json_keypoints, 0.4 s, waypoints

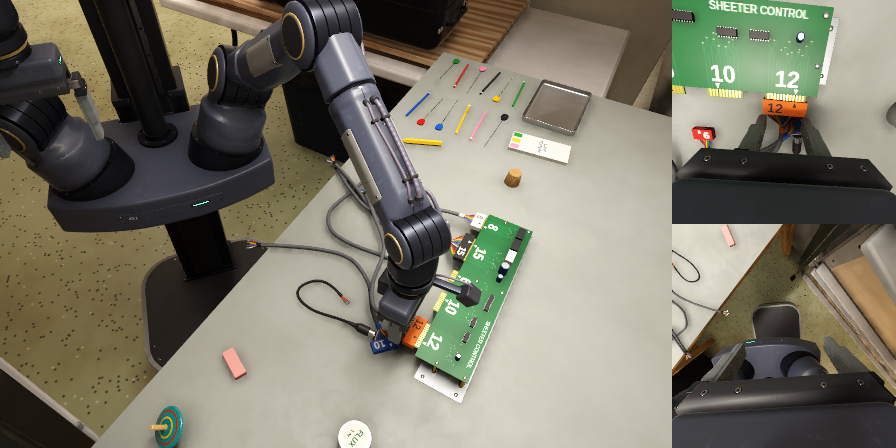R 307 -95 334, 0 0 -100, 0 -100 0, 110. L 584 344 42, 2 2 -100, 64 -77 0, 48. Camera 911 113 739, -62 21 -76, 32 95 0
{"right": {"points": [307.4, -94.8, 453.9, 307.0, -29.9, 333.9, 306.9, -159.9, 334.0]}, "left": {"points": [582.1, 341.5, 161.8, 606.1, 317.5, 41.8, 562.6, 369.9, 41.9]}}

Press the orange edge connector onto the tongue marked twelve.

{"right": {"points": [306.6, -95.6, 454.0, 306.3, -30.6, 334.0, 306.2, -160.6, 334.0]}, "left": {"points": [591.2, 349.0, 162.6, 615.1, 324.9, 42.6, 571.6, 377.3, 42.7]}}
